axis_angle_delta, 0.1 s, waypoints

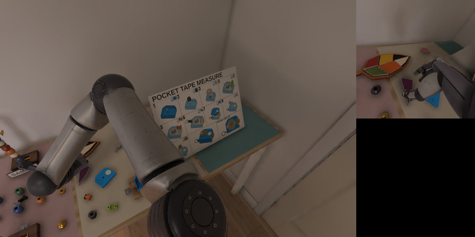R 498 -316 74, 47 -10 -88, -31 -95 -5, 30, tips 13 10 104, 13 69 105, 5 36 62, -8 34 55. Base. Head -79 46. Camera 67 -81 654, 14 -68 -72, -98 -20 0

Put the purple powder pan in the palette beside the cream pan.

position: -0.1 0.4 -0.4; rotation: -0.04 0.00 -1.00 15.5; gripper: 3.0; thumb: 0.0 0.0 0.0; index: 0.0 0.0 0.0; middle: 0.0 0.0 0.0; ring: 0.0 0.1 -0.1
base: 0.0 0.0 0.0
head: 0.2 0.0
